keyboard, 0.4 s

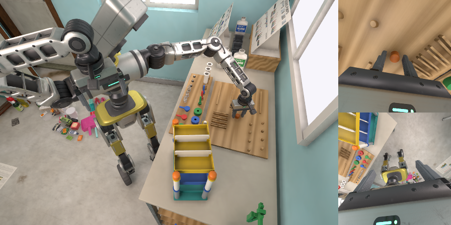R -216 430 402, 0 100 0, -85 0 -52, 110. L 372 898 675, 0 100 0, -100 0 -9, 44. Base. Camera 929, -3 78 62, 100 4 0

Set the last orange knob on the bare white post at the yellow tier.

L> f1 x40
